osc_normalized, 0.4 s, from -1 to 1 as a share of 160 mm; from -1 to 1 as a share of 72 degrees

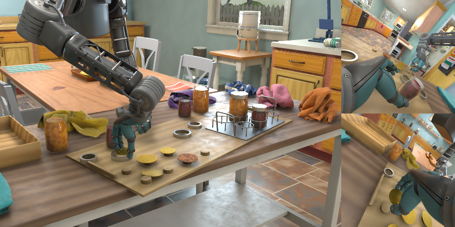R 376 -507 71, -2 1 -100, -76 65 2, 46, tips 16 16 124, 23 77 126, 6 76 125, -10 40 63. L 304 -284 75, -33 -87 -37, -94 35 -1, 80, tips 15 0 124, 21 -94 126, 4 -95 125, -13 -95 122. Base. Camera 747 -1437 496, -23 93 -30, 97 25 1

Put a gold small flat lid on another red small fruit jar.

[-0.342, 0.522, 0.304, 0.000, 0.000, 0.133, 0.10, 0.000, 0.000, 0.000, 0.007, 0.005, 0.000, 0.000, 0.006, 0.003, 0.000, 0.000, 0.000, 0.000, 0.000, 0.000, 0.000, 0.000, 0.000, -0.67, 0.000, 0.000, 0.000, 0.000, 0.000, 0.000, 0.000, 0.000, 0.000, 0.000, 0.000, 0.000, 0.000, 0.000, 0.000]
